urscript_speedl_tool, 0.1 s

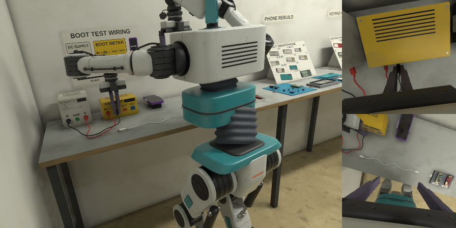R 21 125 1095, 0 100 0, 85 0 53, 128. L -315 375 1134, 0 100 1, 92 0 40, 11. Base. Camera 424, -3 34 94, 100 8 0

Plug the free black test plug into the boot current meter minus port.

speedl(in_tool([0.000, 0.000, 0.000, 0.00, 0.00, 0.00]), a=5) # right
rq_move(0) # right
speedl(in_tool([0.041, 0.001, 0.006, 0.00, 0.00, 0.00]), a=5) # left
rq_move(255) # left
set_base([0.000, 0.000, 0.00])
